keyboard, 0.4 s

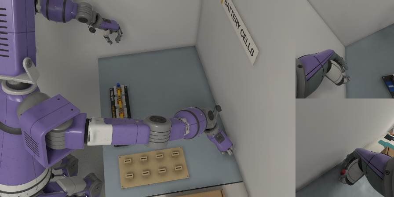R 304 1157 543, 19 97 14, 59 0 -81, 28, tips 15 25 124, 24 68 125, 6 68 125, -10 40 66. L -205 937 1023, 0 100 0, -90 0 -43, 18, tips 15 -30 124, 23 -63 125, 6 -63 126, -10 -40 66. Base. Camera 1179, -3 82 58, 100 4 0

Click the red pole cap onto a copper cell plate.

R> f3 x3 thumb 0 3 0 index 0 -2 0 middle 0 -2 0
